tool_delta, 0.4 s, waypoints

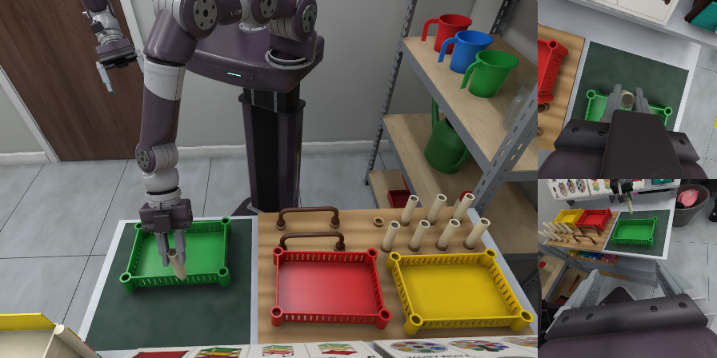R -406 479 866, 39 59 -71, -91 10 -41, 94. L -219 626 392, 5 87 -50, -99 0 -11, 23. Base. Camera 803, -2 71 71, 100 3 0

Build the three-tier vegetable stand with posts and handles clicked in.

L481606494488500519477 B500500500
